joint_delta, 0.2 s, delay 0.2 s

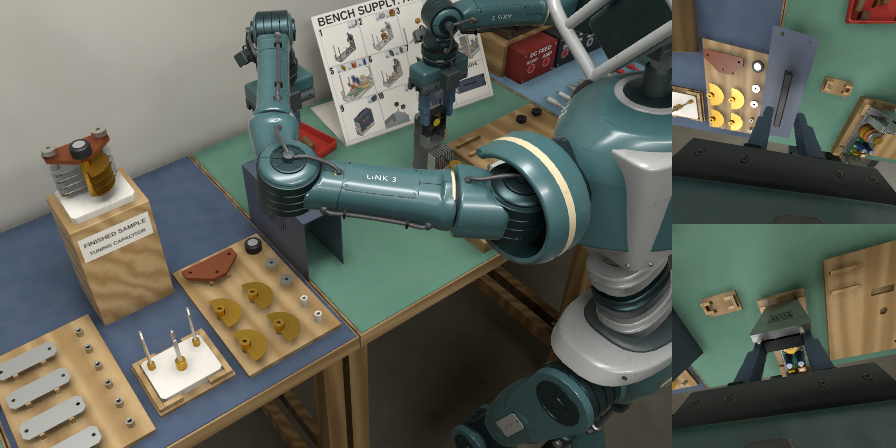R joints 93 12 -87 84 -87 95 -108, 470 0 173, 0 0 -100, 0 -100 0, 49. L joints 100 54 -85 85 95 -104 32, 502 330 242, 0 0 -100, 0 -100 0, 30. Torso joints 438. Base. Camera -458 839 1001, 63 -40 -67, -57 -82 -4

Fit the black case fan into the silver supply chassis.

R498501499502498498501490
